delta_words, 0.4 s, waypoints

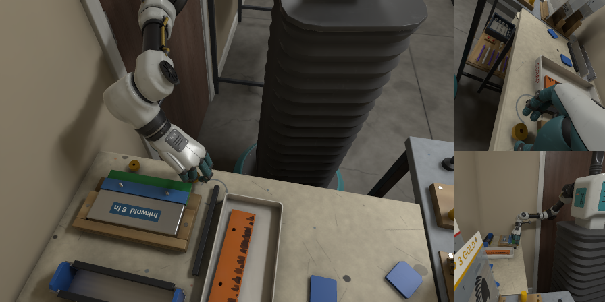R -89 571 343, 0 100 0, 87 0 -49, 38, tips 15 21 125, 24 73 126, 6 73 126, -10 40 66, -21 39 59. Base. Camera 610, -2 82 57, 100 2 0

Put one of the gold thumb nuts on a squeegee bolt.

R left 2 down 22 near 4 tipaway 0t500500500i500500500m500500500r500500500l499500500 B500500500
